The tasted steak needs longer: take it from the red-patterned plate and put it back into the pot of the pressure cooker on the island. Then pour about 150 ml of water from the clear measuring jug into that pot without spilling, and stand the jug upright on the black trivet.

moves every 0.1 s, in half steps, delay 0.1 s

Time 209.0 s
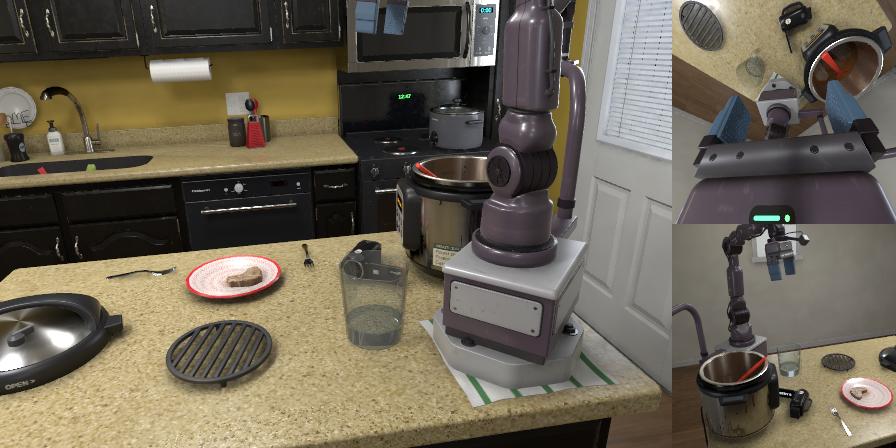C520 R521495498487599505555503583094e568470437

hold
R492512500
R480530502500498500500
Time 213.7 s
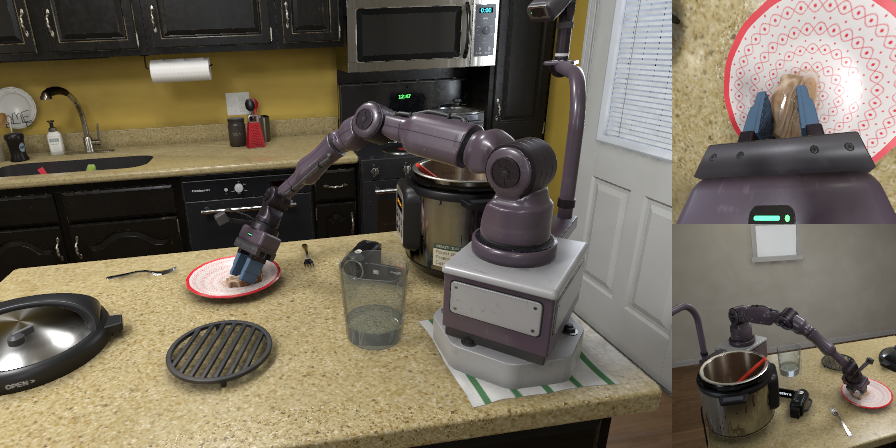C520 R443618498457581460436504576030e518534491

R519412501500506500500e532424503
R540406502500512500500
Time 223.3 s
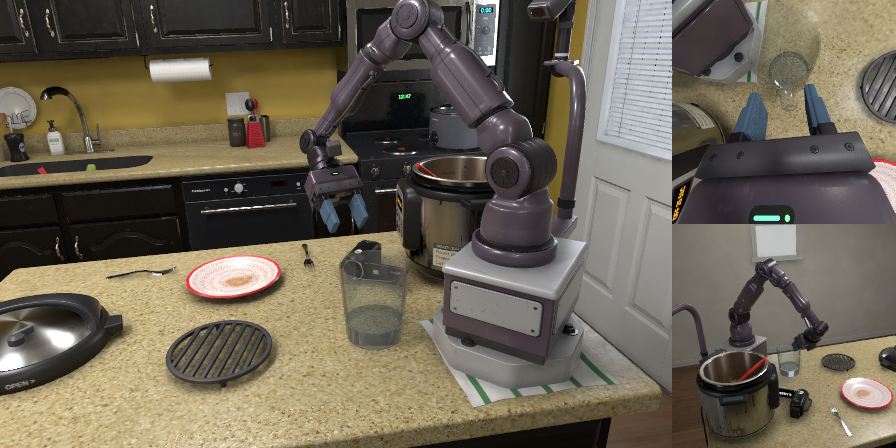C520 R504578465532567433410500457047e535491475

hold
R500504500501500502513
R500518500505500503500
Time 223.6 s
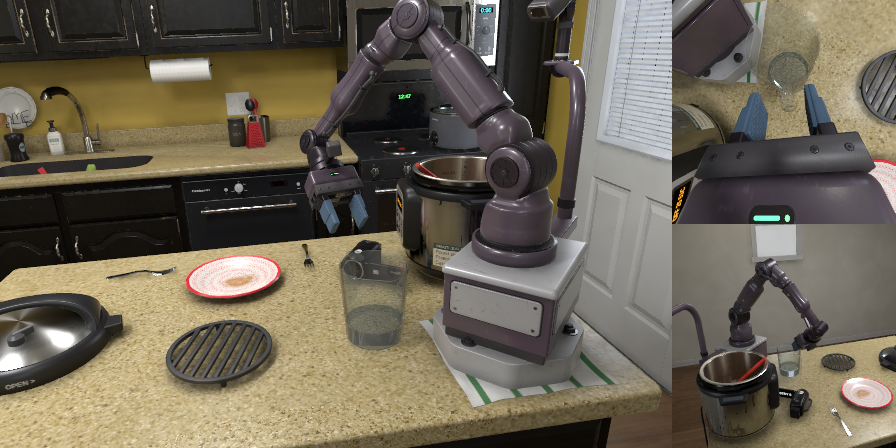C520 R504578465532567433410500457047e535491475

R501538498510502505500
R503558495515502508500
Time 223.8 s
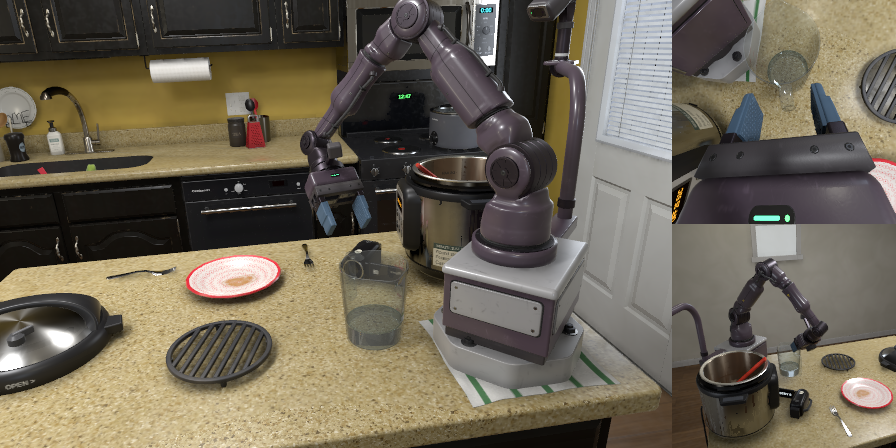C520 R504579465531568434410500457060e535491475

R503568495519502509500
R503566497517502507500
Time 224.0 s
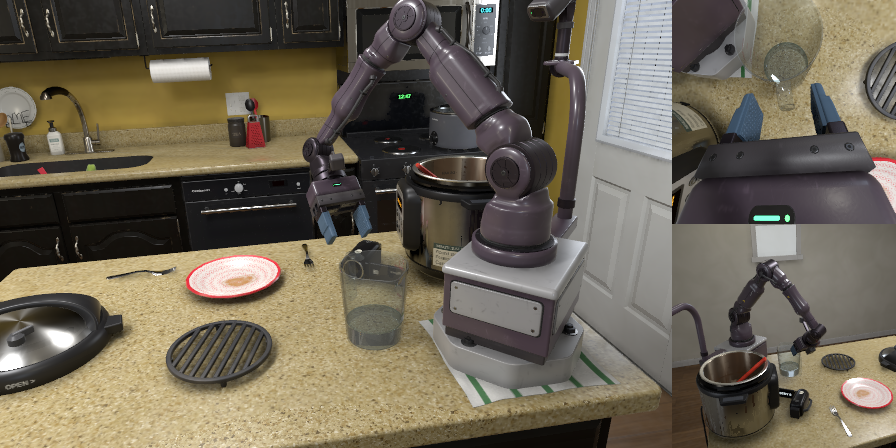C520 R504585464529572437409499458060e534492475

R503558497512502505500
R501546496
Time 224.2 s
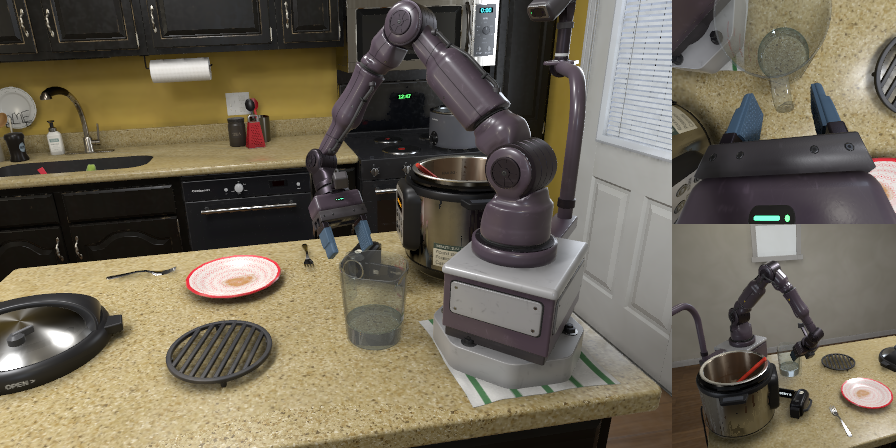C520 R505594464526577442409500459060e531495476

R501532496502500501500
R500518500
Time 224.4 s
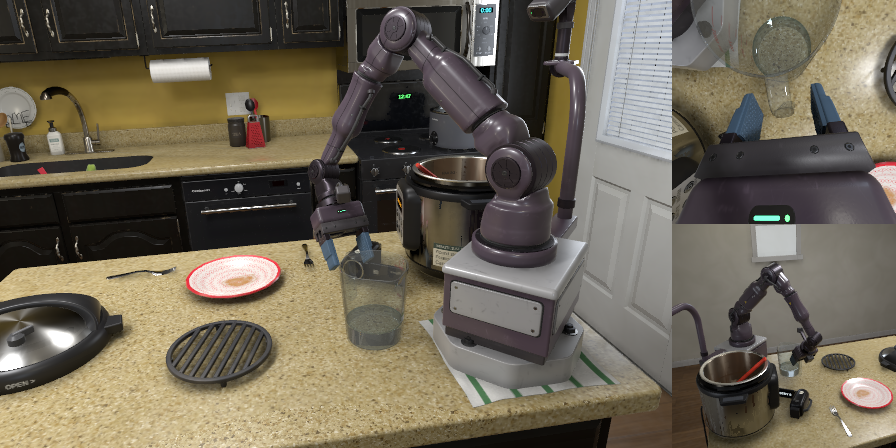C520 R505597464526578443409500459060e530496477

R500506500
hold
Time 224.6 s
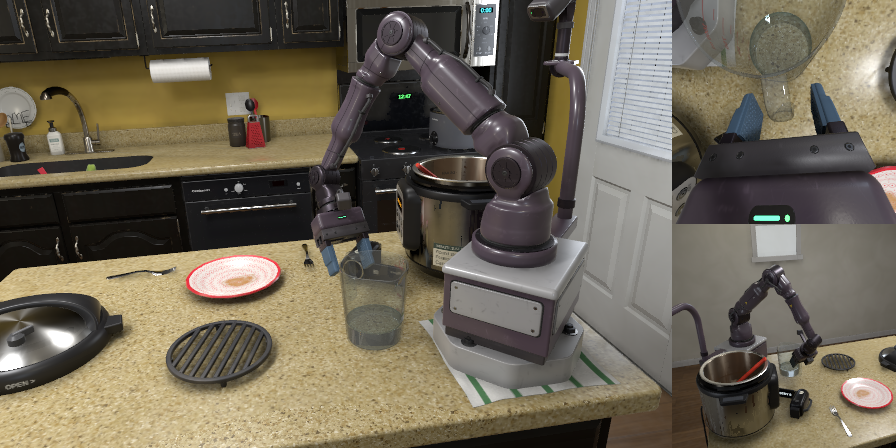C520 R505600463525579444409500459060e529497478

hold
R500500500500500500460
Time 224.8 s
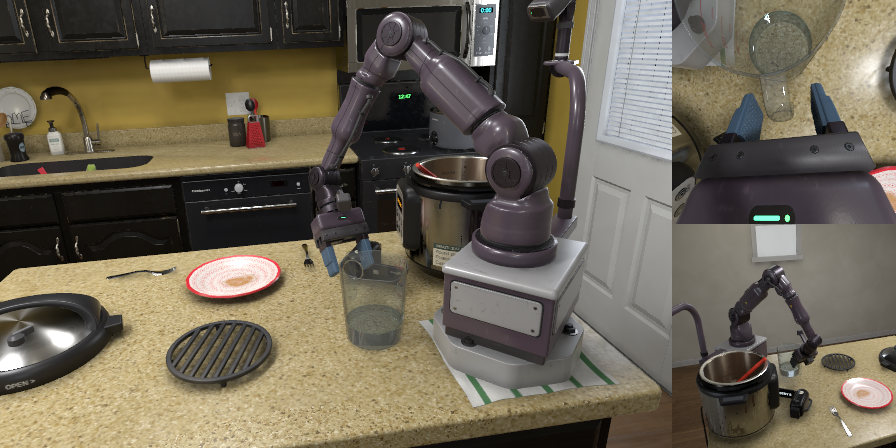C520 R505600463525579444409500459060e529497478

R500500500500500500460
R500500500500500500460
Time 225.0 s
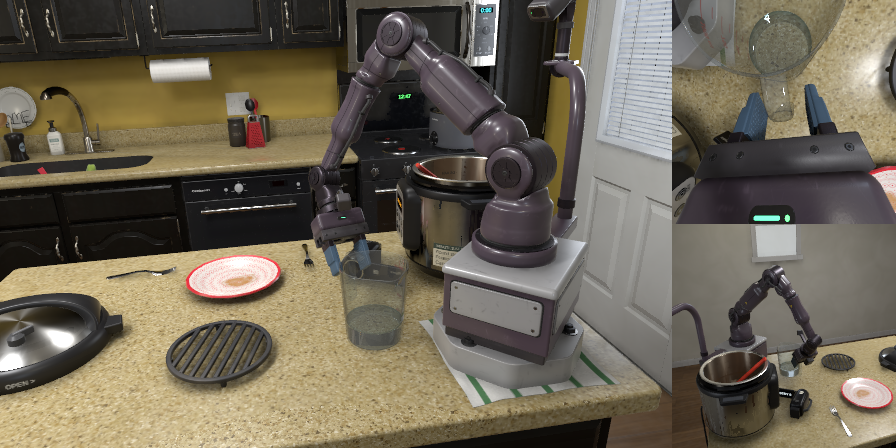C520 R505600463525579444409500459026e529497478

R500500500500500500474
hold
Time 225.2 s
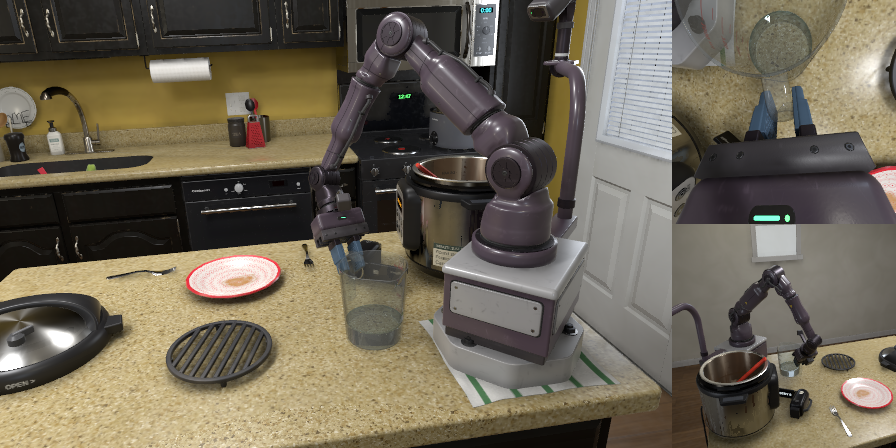C520 R505600463525579444409500459022e529497478

hold
hold
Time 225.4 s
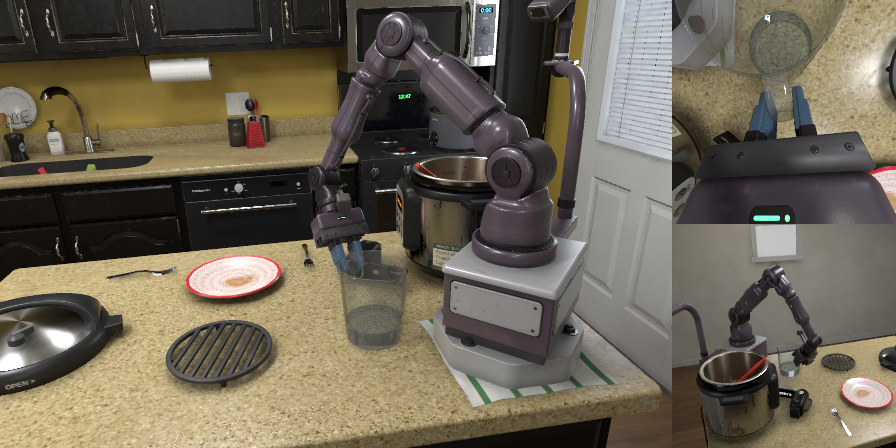C520 R505600463525579444409500459022e529497478

hold
R504484493507500504500
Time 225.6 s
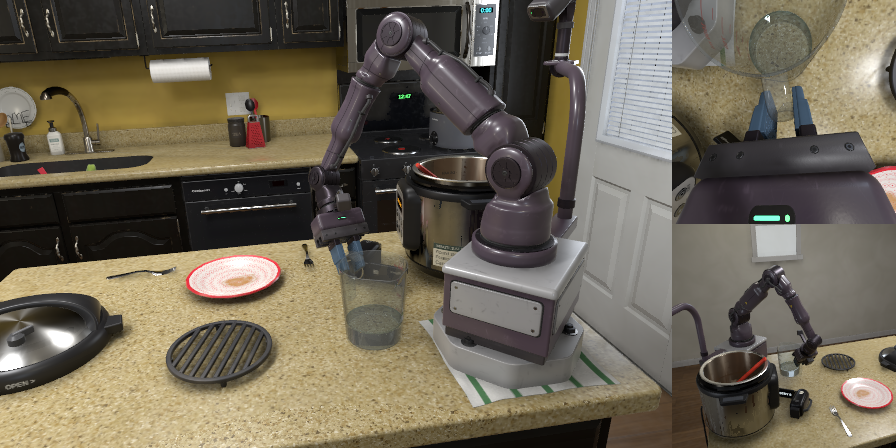C520 R505600463525579444409500459022e529497478

R506466486514500506500
R509442481519500507500
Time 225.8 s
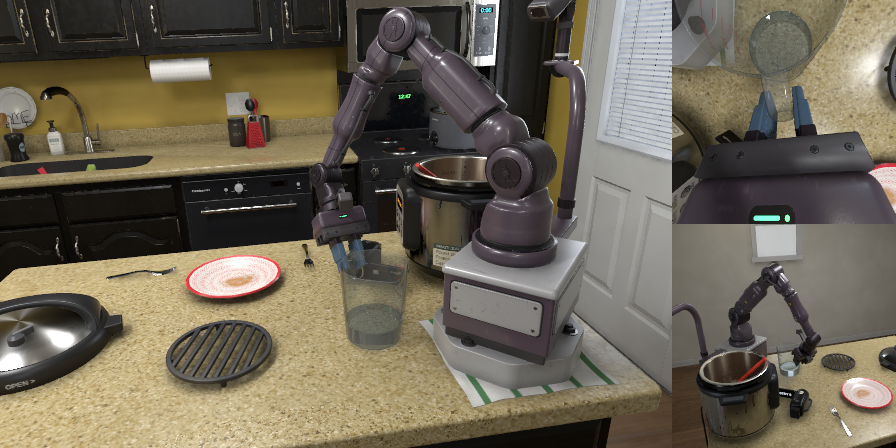C520 R505597462523583449409500459022e531492474

R509420483517500507500
R505404494510496505500
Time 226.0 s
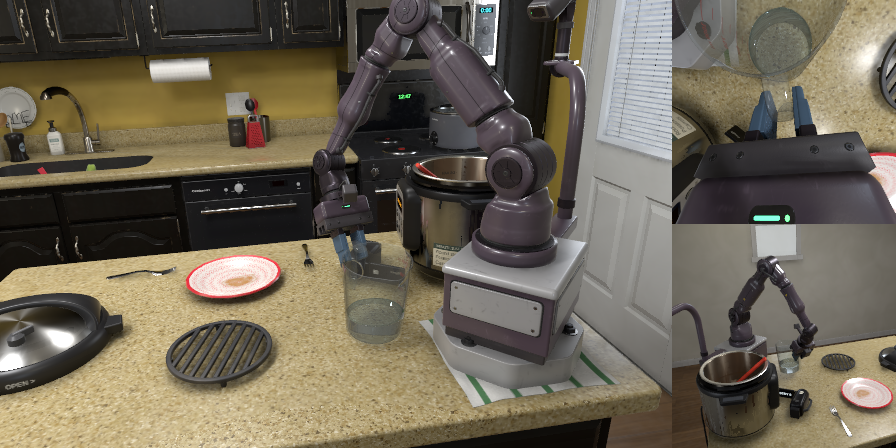C520 R506589460520587456409500459022e537485467

R498400513502488501500
R487406541500476500500
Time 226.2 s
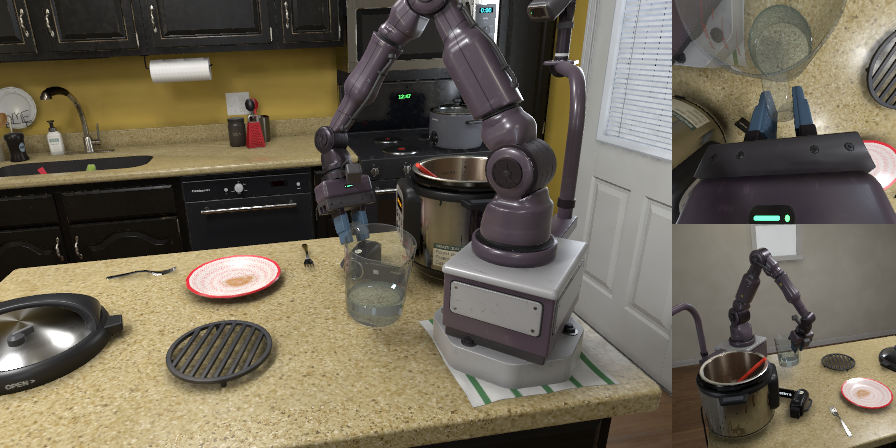C520 R506581460520588458410500457022e540482463

R482414564500464500500
R483420576498456501500
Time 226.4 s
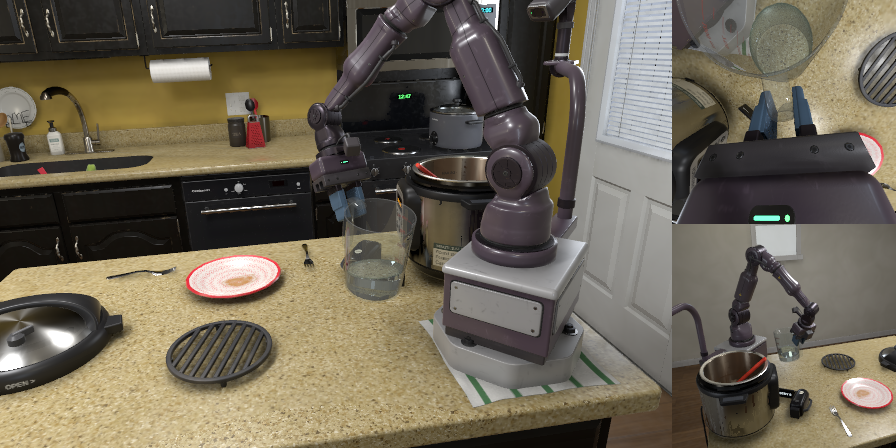C520 R505571466525588460415500447022e544479460

R489422576498452499500
R500418569499452498500
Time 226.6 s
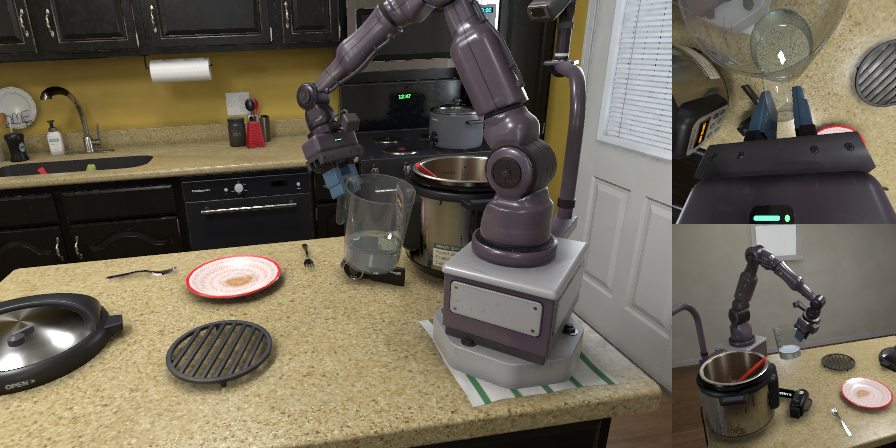C520 R503563474531588465425500433022e544479461

R510410562500452500500
R526402551498454501500
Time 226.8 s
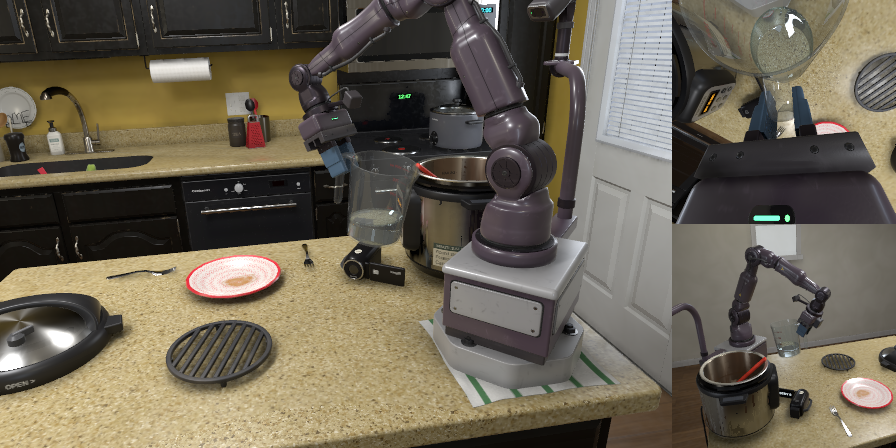C520 R503554481537588472439501421022e544479461

R538400543498454501500
R544414537501454504500
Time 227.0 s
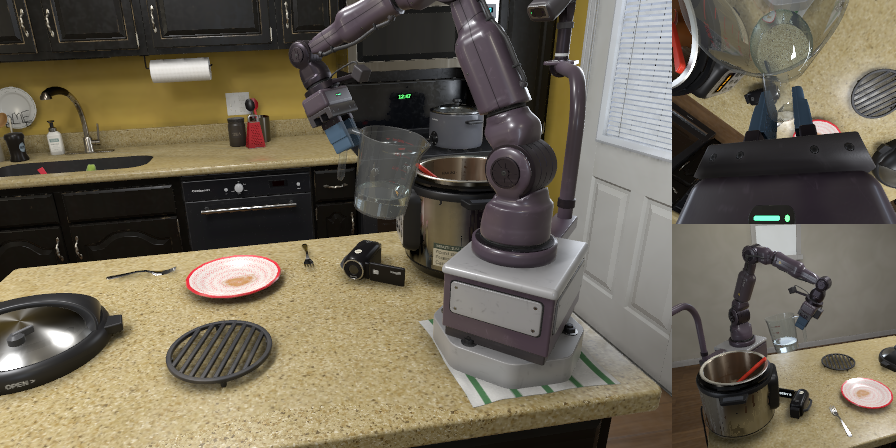C520 R508541487542589480457500410022e549476458

R546432534503456510500
R543454531505458517500
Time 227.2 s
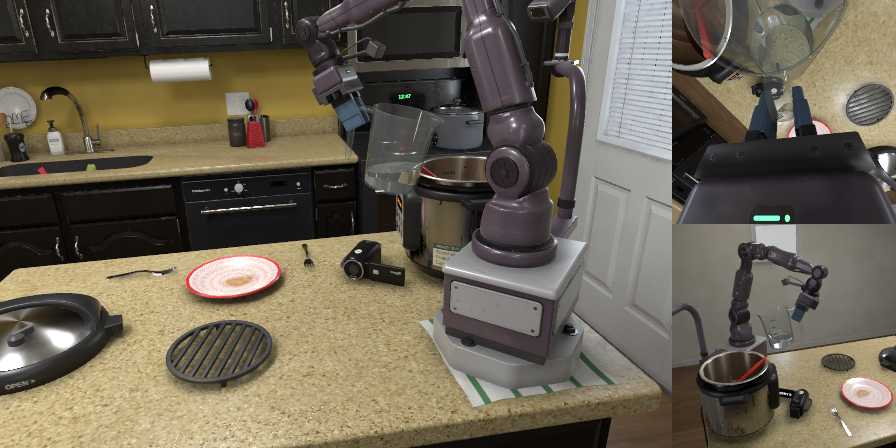C520 R511535490541590486469500405022e551475456

R538468530505462524500
R531476528502464529500
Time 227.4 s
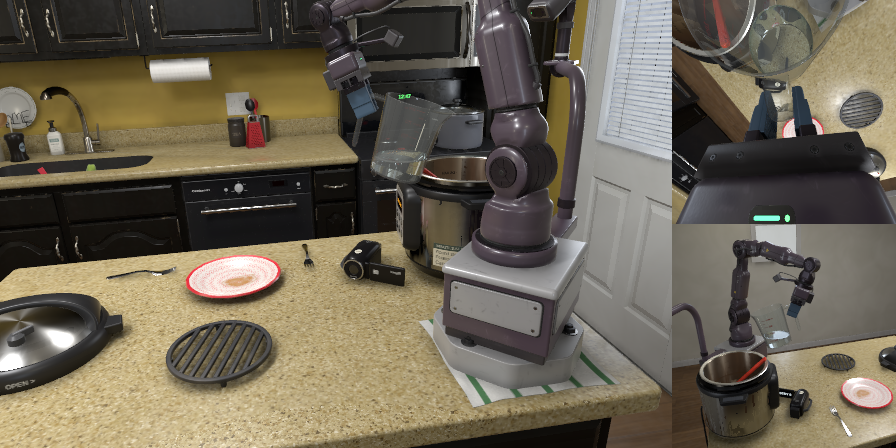C520 R517530494533594496487500401022e558472449

R528478525501466531500
R526480524500470534500
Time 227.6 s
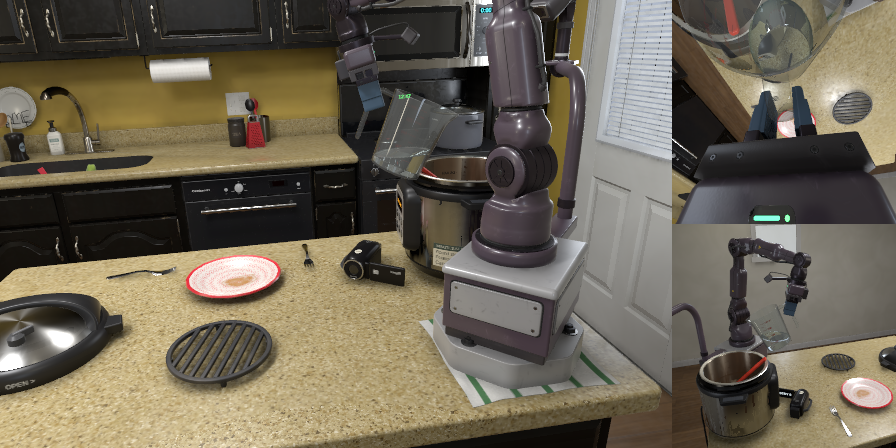C520 R519528496524597499497500400022e561471447

R523480520498472534500
R520482519497474530500
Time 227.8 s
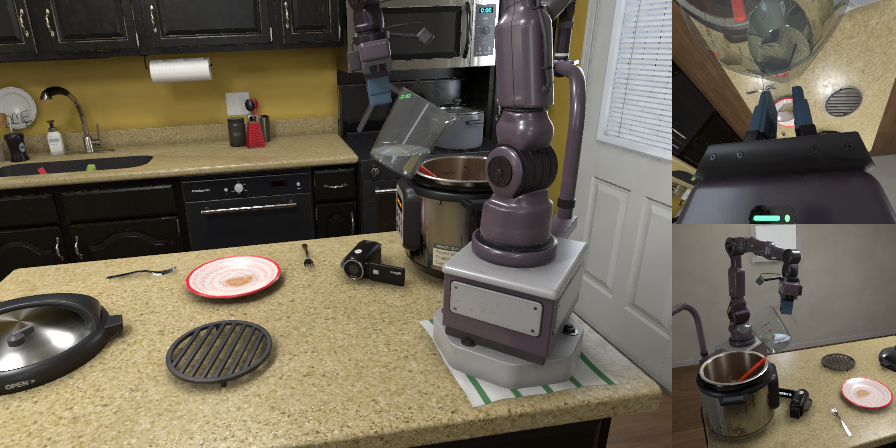C520 R522526499510599501507500400022e564471442

R517486516495476526500
R512490513496482520500
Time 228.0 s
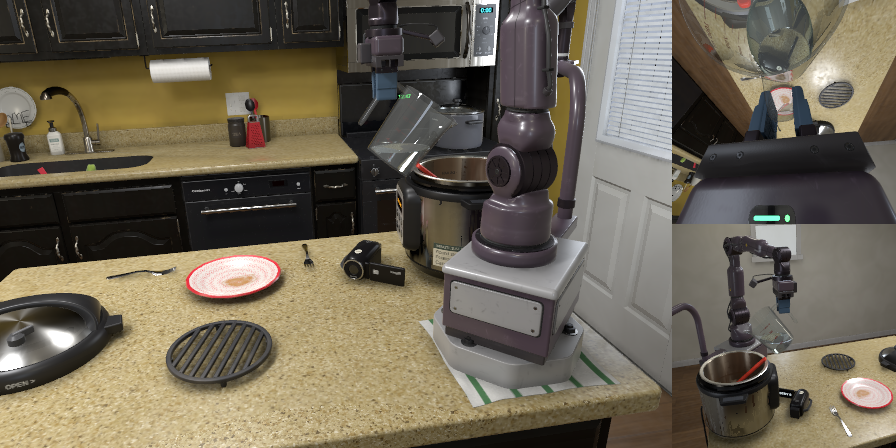C520 R524525501499600500517500401022e567470439

R509492508498488513500
R506496505500494506500
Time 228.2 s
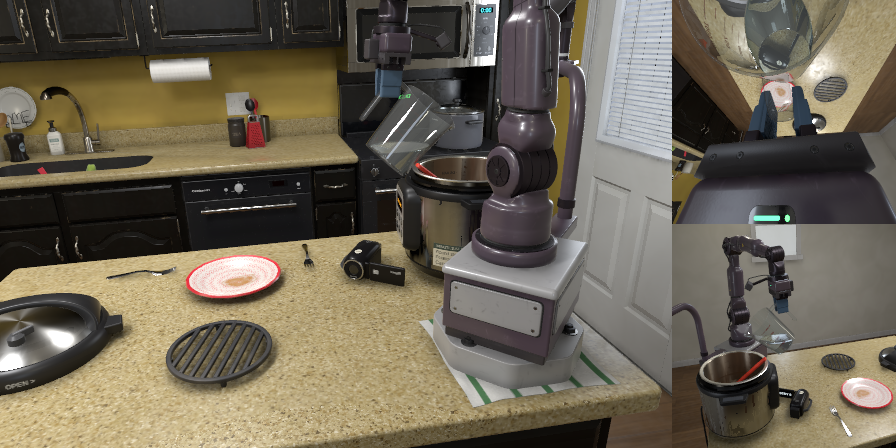C520 R525524502491600498524500403022e568470438

hold
R500498500
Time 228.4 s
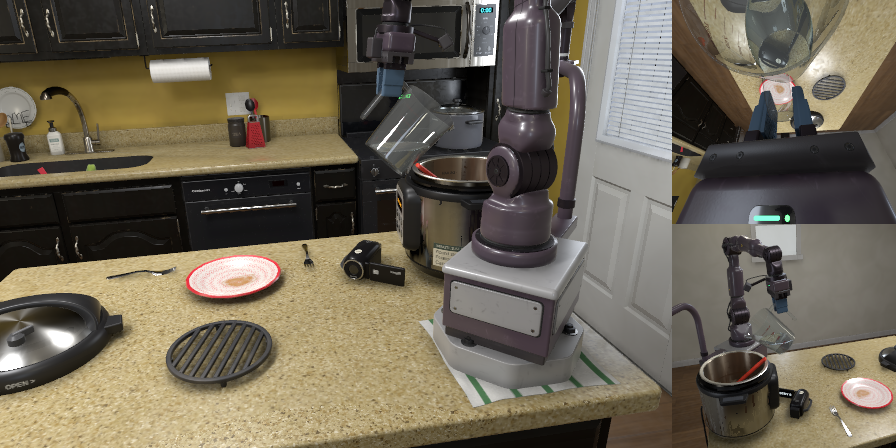C520 R525524502489599498524500403022e568470438

hold
R500496500498498501500
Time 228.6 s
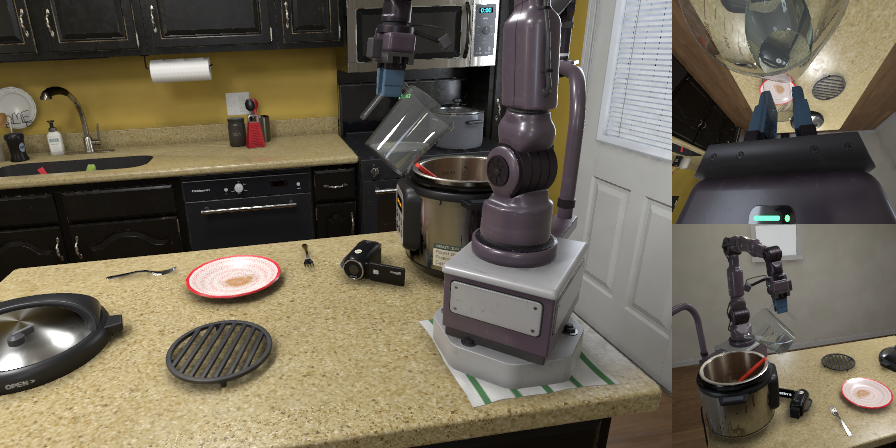C520 R525524502489599498524500403022e568470438

R506496498498498507500
R512496498496500514500
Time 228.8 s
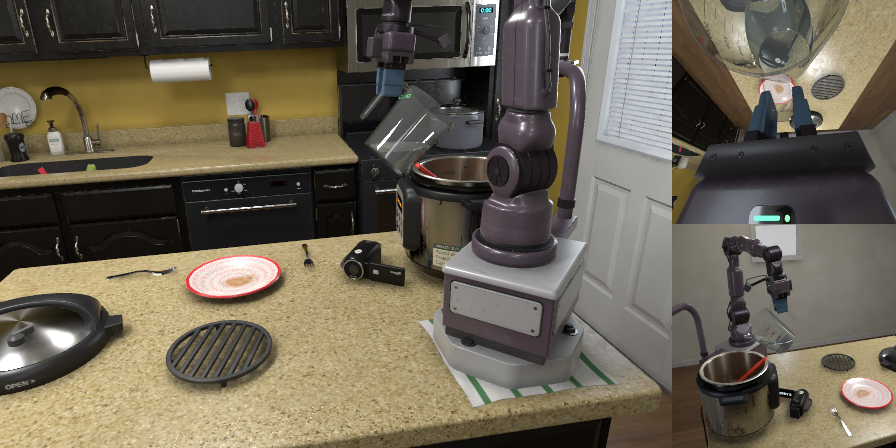C520 R525524502488599497525500403022e568470438

R518500503495500518500
R521504506494500523500
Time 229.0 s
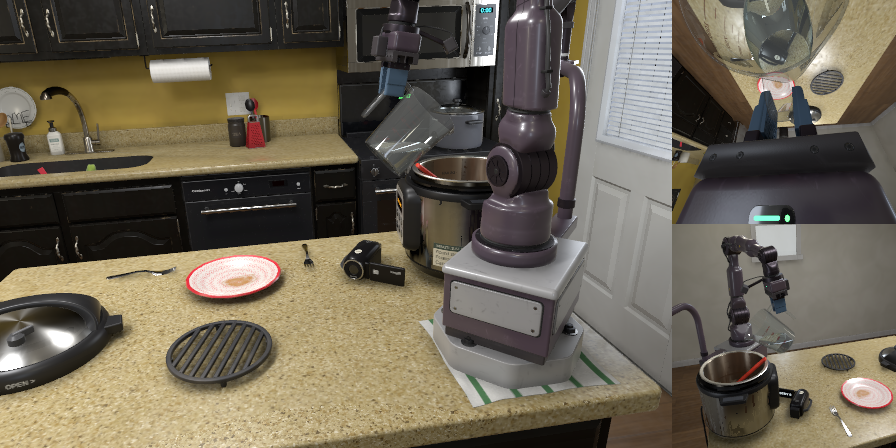C520 R527524502480598495525500403022e569470437

R525508507493500527500
R527508507492500528500
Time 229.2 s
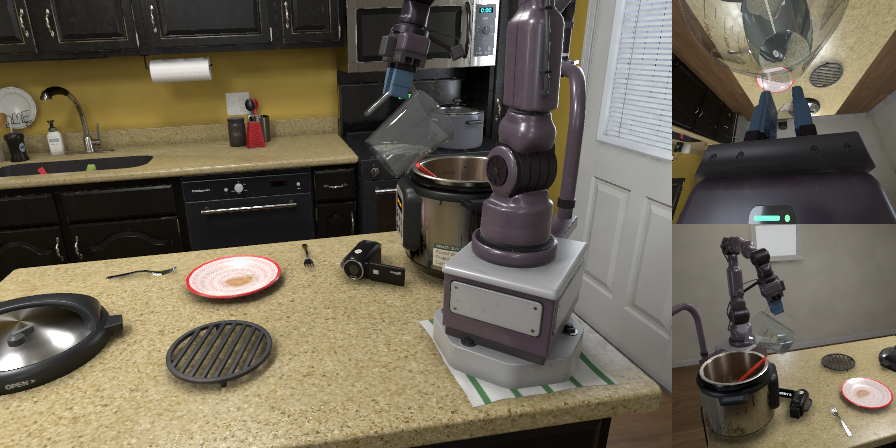C520 R530525503470595492525500403022e569470436

R527502507493500525500
R525496507494500523500
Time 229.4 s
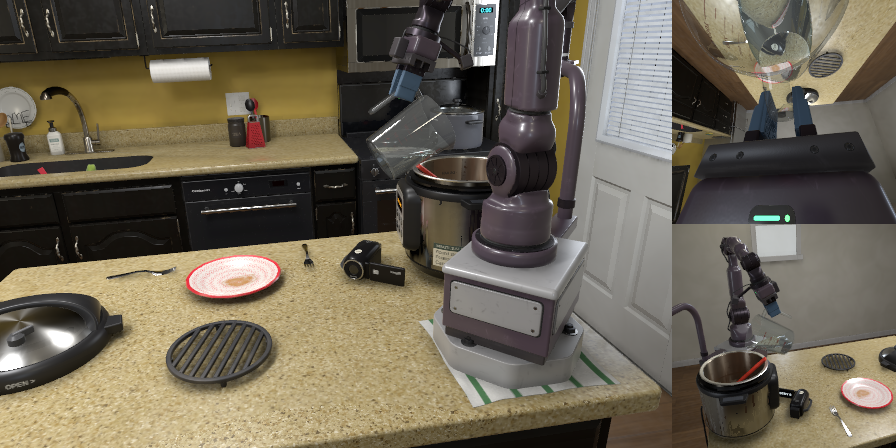C520 R533526504460591490525500403022e570470436

R523492506495500518500
R518494505494500514500
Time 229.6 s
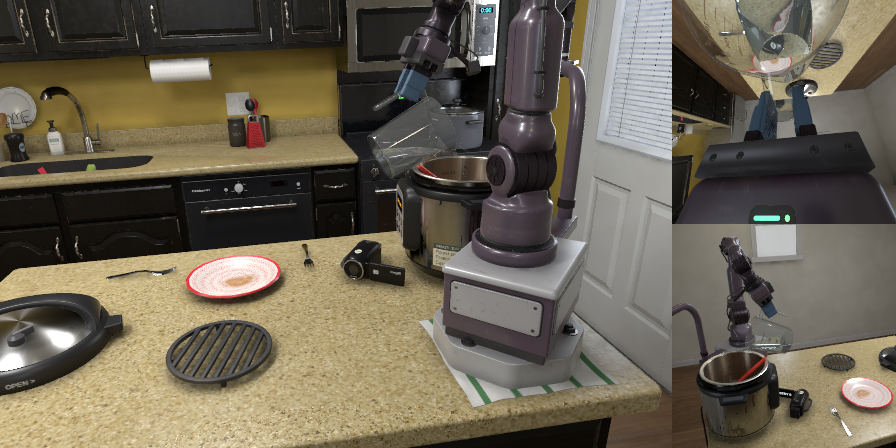C520 R535525504455589488525500403022e570470437

R511496503497500509500
R506496500499500504500
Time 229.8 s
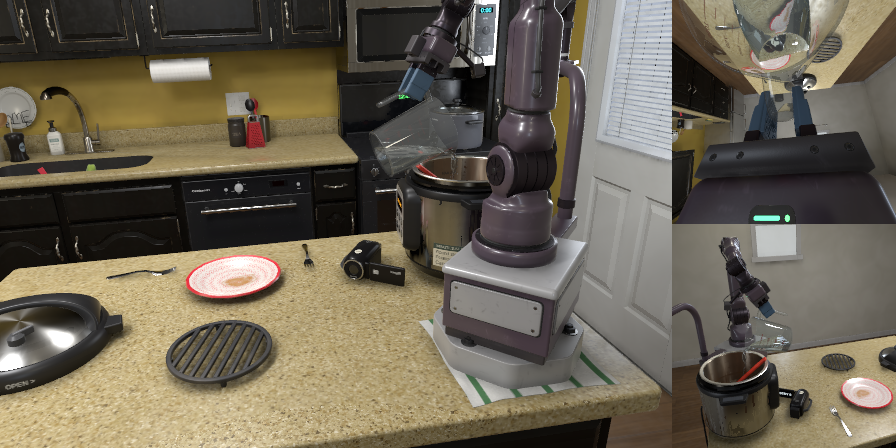C520 R536525505450586487525499403022e570470438

R504496499499500502500
R502498501499500504500
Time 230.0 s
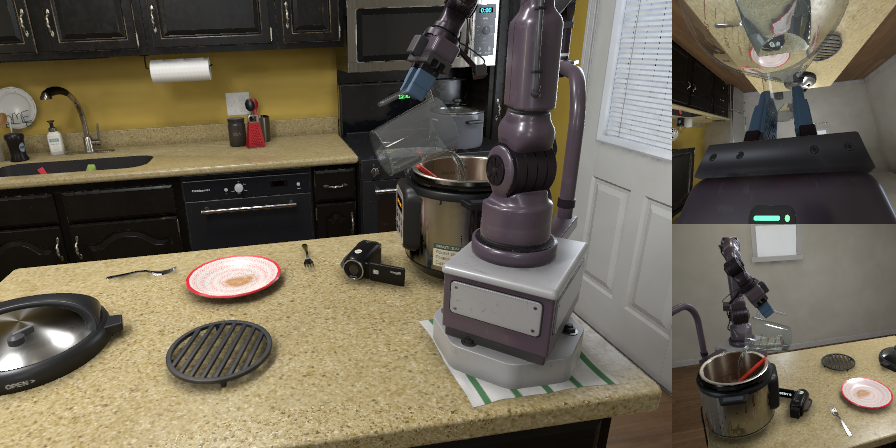C520 R537525504450585486525499403022e570470438

hold
R502498501
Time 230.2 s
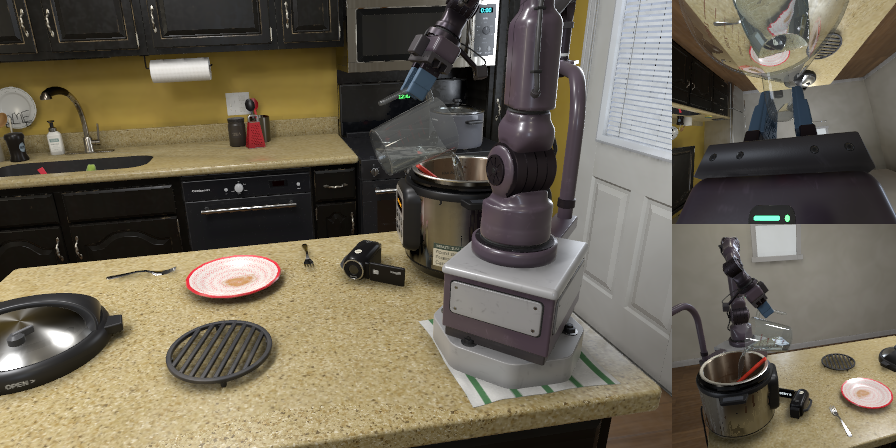C520 R537525505448585486525500403022e570470438

R502498499499500502500
R502498501
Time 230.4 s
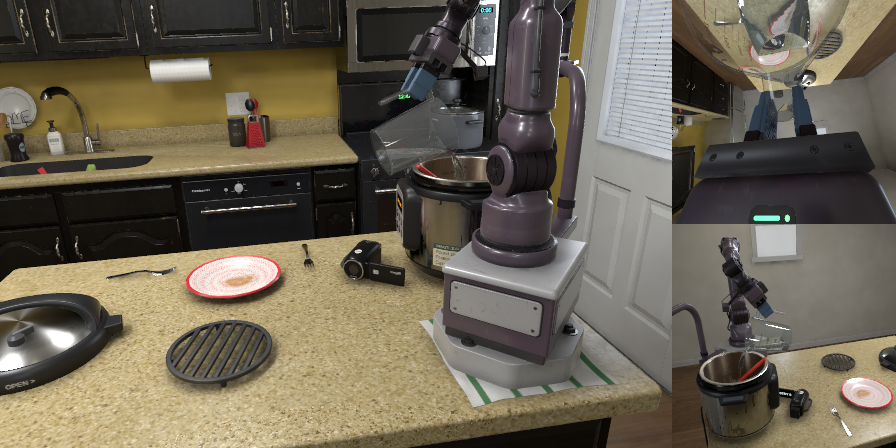C520 R537525505448584486525500403022e570470438

R502498501
R502498501501500502500
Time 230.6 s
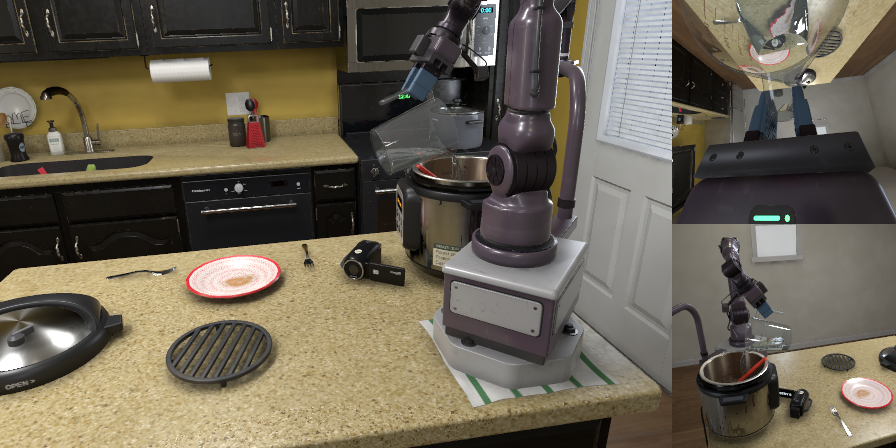C520 R537525505447584486525500403022e570470438

R502498499
R502498499499500502500
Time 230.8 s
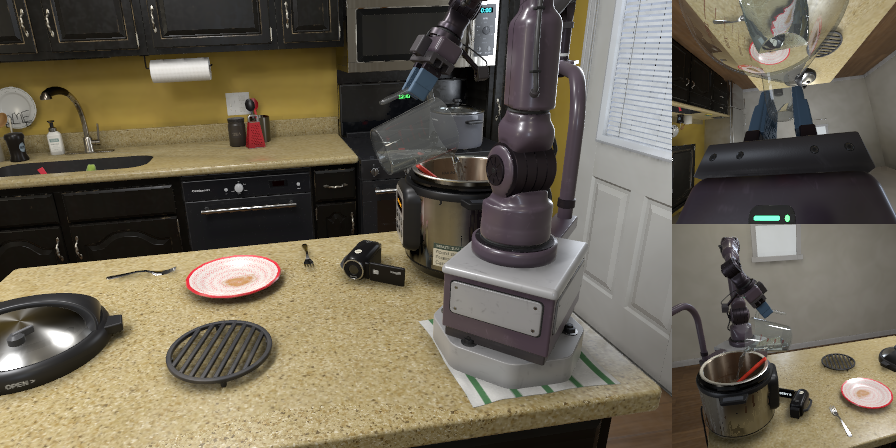C520 R538525505447584486525500403022e570470438

R502498501499500502500
R502498501499500502500
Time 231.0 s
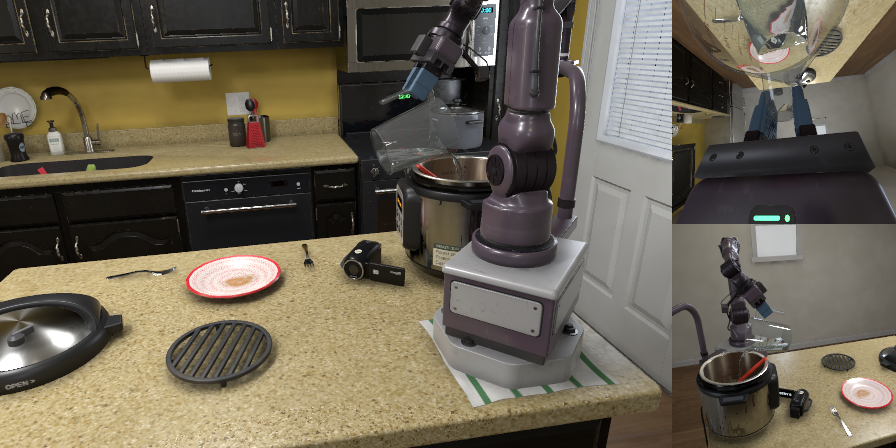C520 R538525505446583486525500403022e570470438

R504498501499500502500
hold
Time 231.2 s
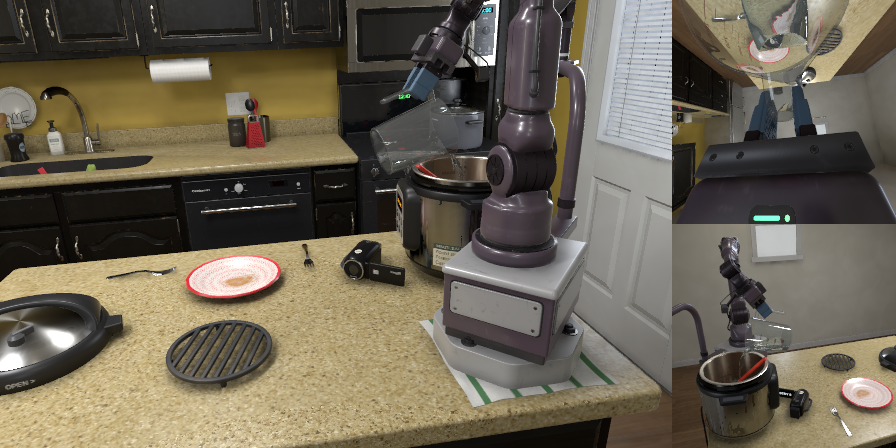C520 R538525505446583485525500403022e570470438

R502498499501500502500
R502498499501500502500
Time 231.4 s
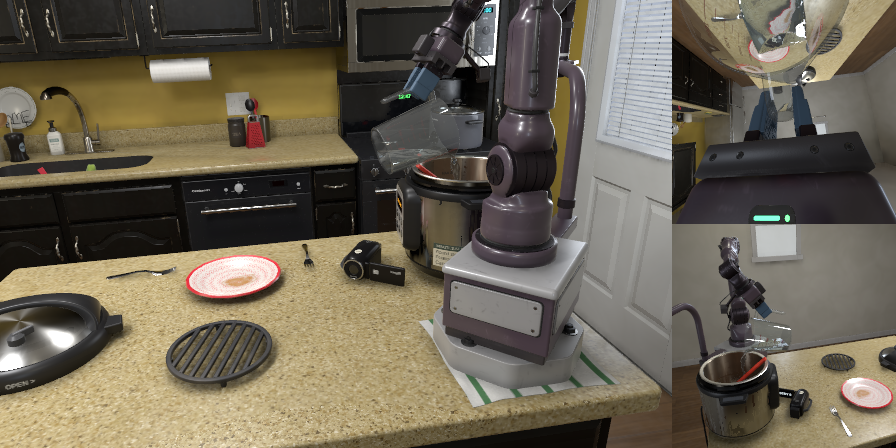C520 R538524505445582485525500403022e570470438

R502498501499500502500
R502498501499500502500
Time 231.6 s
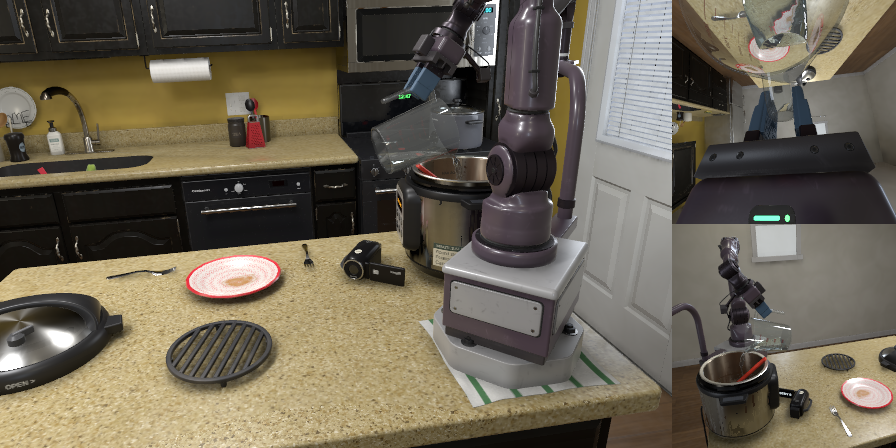C520 R538524505445582485525500403022e570470438

R502498501499500502500
hold
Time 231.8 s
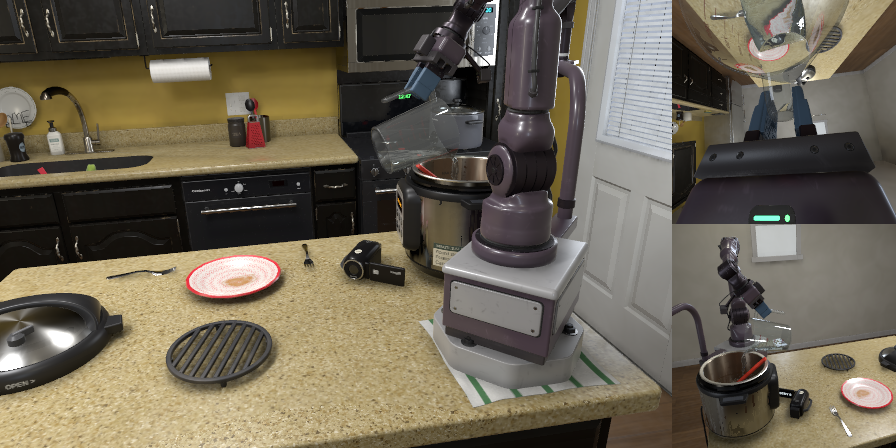C520 R539524505444582485525500403022e570470439

R502498501499500502500
R502498499501500502500
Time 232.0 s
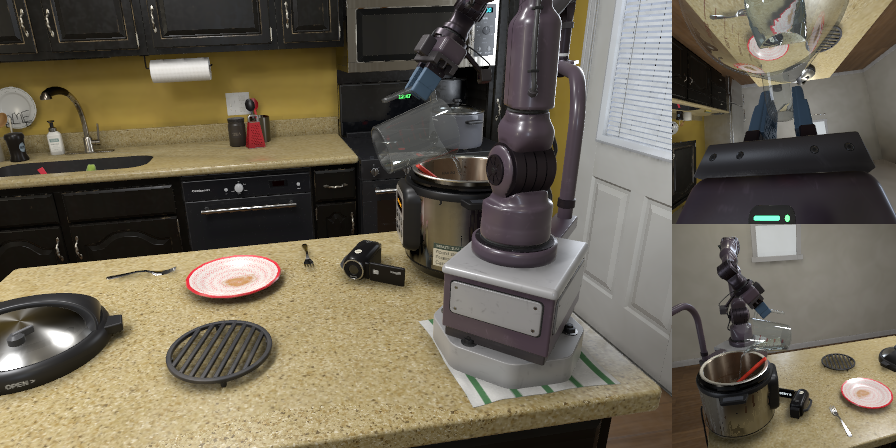C520 R539524505443581485525499403022e570470439

R493500498502500493500
R479502494506500484500
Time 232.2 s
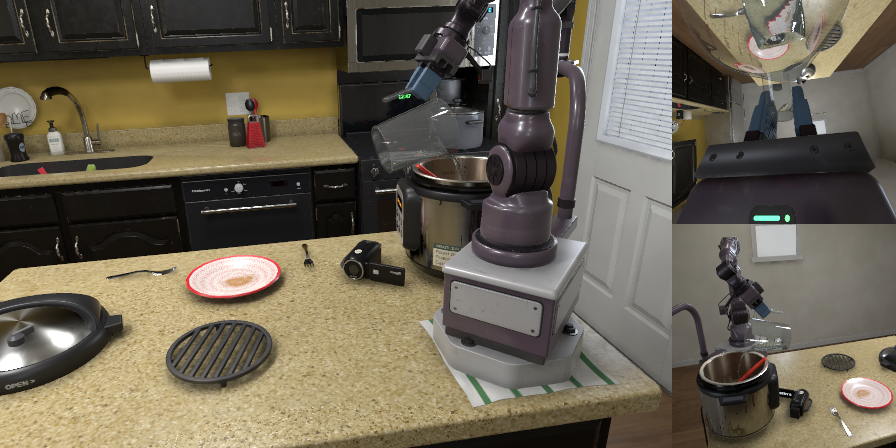C520 R539524505445582485525499403022e570470439

R469504493507500475500
R466506489507500469500
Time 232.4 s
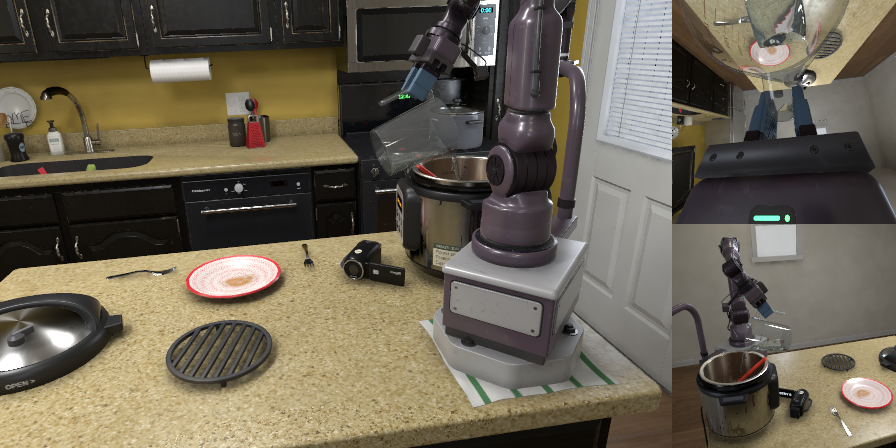C520 R536525505450586487525500403022e570470438

R466500489509500466500
R466492491509500468500
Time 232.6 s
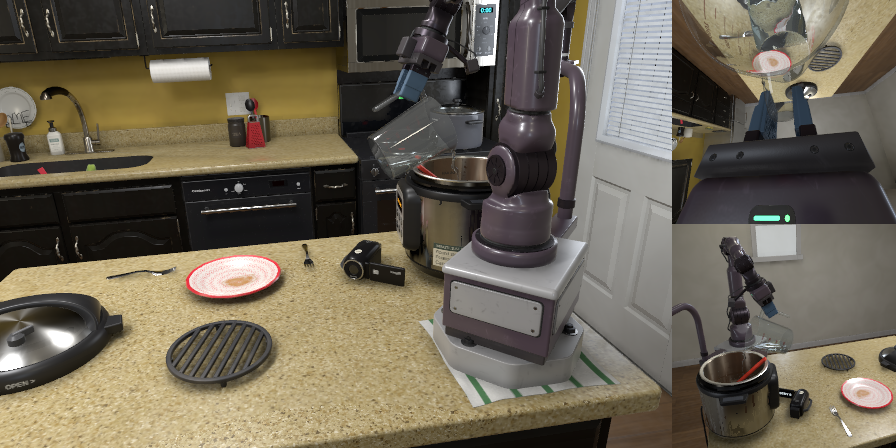C520 R533526503462592489525499403022e570470437

R469488495510500470500
R475488495508500472500
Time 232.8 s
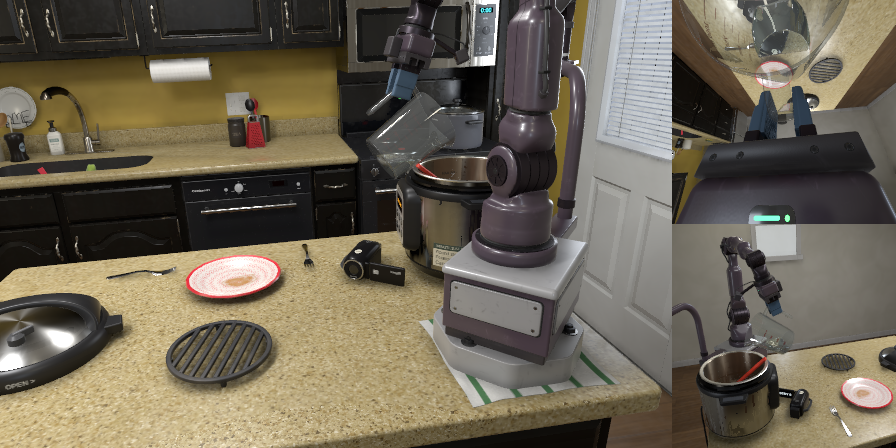C520 R528524503476597494525500403022e569470437

R482494495506500477500
R489498497504500484500
